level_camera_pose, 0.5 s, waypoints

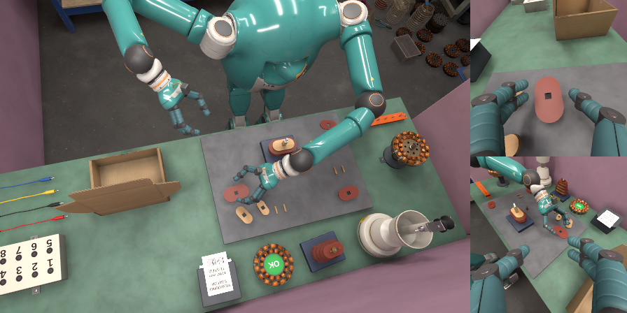R -41 800 396, 65 65 -40, -44 -11 -89, 59, tips 0 -39 145, 12 37 147, -12 38 146. L 96 998 244, -76 60 -25, -20 15 97, 63, tips 0 41 146, 12 -39 146, -12 -40 147. Base. Camera 1062, 8 94 34, 100 -8 0
R490700349565565460456489411059t500500500i500500500m500500500 L524750311424560475480515597063t500500500i500500500m500500500 B500500500

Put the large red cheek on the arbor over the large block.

Rt500499501 L522757310424560475481515597063 B499500500
